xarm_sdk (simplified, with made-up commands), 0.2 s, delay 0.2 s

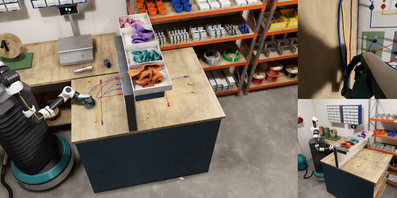R 357 -494 9, -21 -70 -68, 94 -35 7, 1, tips 17 35 106, 21 57 109, 7 45 62, -10 42 57, -22 41 51. Base. Camera -598 -1727 1691, 55 39 -73, 55 -83 -3
arm.set_servo_cartesian([357.0, -493.9, 9.0, 174.5, 47.0, 65.7])
arm.set_gripper_position(13)
arm.move_thumb(16.7, 34.7, 105.8)
arm.move_index(20.9, 57.4, 108.5)
arm.move_middle(6.6, 44.9, 62.2)
arm.move_ring(-10.3, 41.7, 56.5)
arm.move_little(-21.7, 41.0, 51.2)
base.move(0.0, 0.0, 0.0)

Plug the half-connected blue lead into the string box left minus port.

arm.set_servo_cartesian([361.9, -495.1, 31.5, 175.0, 46.9, 66.6])
arm.set_gripper_position(0)
arm.move_thumb(18.6, 47.0, 99.2)
arm.move_index(20.8, 44.4, 100.5)
arm.move_middle(6.6, 44.4, 62.5)
arm.move_ring(-10.2, 43.5, 55.7)
arm.move_little(-21.5, 41.4, 50.6)
